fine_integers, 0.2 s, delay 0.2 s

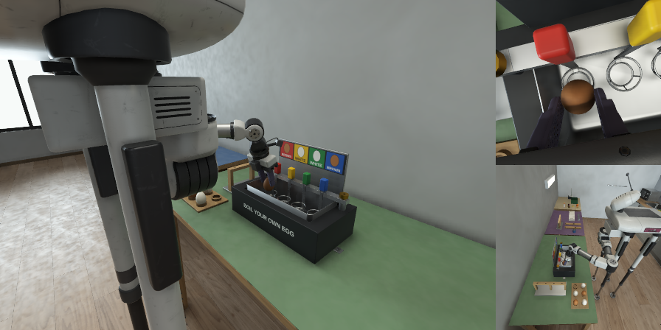R 645 158 914, 32 0 -95, -2 -100 0, 38. Base. Camera 46 -418 1275, 62 71 -33, 76 -66 -1
64507,15801,91362,-30981,344,-5175,3847,0,0,0

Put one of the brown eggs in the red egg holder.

64620,15807,91060,-31068,447,-5208,3561,-6,-20,0
